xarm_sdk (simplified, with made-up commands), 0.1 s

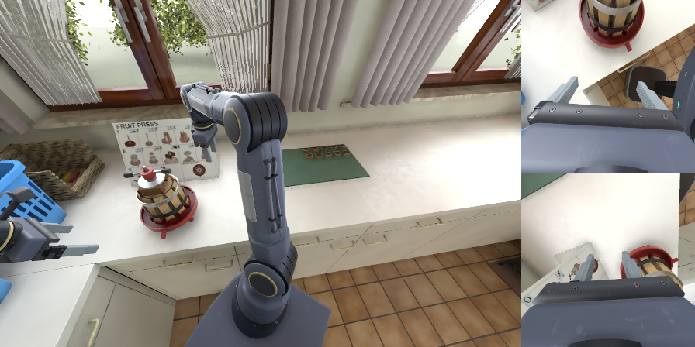R 451 -421 227, 0 0 -100, -41 91 0, 51. L 523 13 217, 3 -42 -91, -100 -8 0, 110. Base. Head -59 46. Camera 15 -70 664, 36 -59 -72, -86 -52 0
right.set_servo_cartesian([451.2, -420.6, 227.0, 179.9, 0.0, -156.0])
right.set_gripper_position(390)
left.set_servo_cartesian([523.0, 12.9, 217.2, 179.8, -24.9, -85.2])
left.set_gripper_position(850)
base.move(0.0, 0.0, 0.0)
head.move(-58.9, 46.1)

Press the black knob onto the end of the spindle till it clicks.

right.set_servo_cartesian([424.7, -468.5, 190.0, 180.0, -0.1, -155.9])
left.set_servo_cartesian([523.1, 12.9, 217.1, 179.8, -24.9, -85.2])
